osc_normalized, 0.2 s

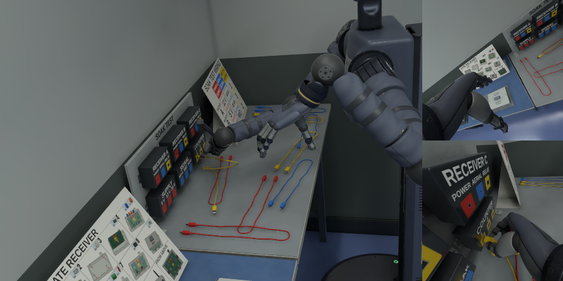R 674 -161 64, 66 -11 -74, -19 -98 -2, 1, tips 15 35 124, 16 59 125, 7 45 62, -10 43 56, -22 42 51. L 312 462 394, 0 0 -100, -100 0 0, 96, tips 15 12 123, 21 -106 124, 4 -106 125, -13 -107 122, -28 -104 102. Base. Camera 274 1544 953, 18 -88 -43, -98 -13 -15

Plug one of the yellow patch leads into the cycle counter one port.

[0.006, 0.001, -0.012, 0.000, 0.001, -0.052, 1.00, 0.000, 0.000, 0.000, 0.000, 0.000, 0.000, 0.000, 0.000, 0.000, 0.000, 0.000, 0.000, 0.000, 0.000, 0.000, 0.000, 0.000, 0.000, 0.000, 0.000, 0.000, -1.00, 0.000, 0.000, 0.000, 0.000, 0.000, 0.000, 0.000, 0.000, 0.000, 0.000, 0.000, 0.000, 0.000, 0.000, 0.000, 0.000, 0.000, 0.000]
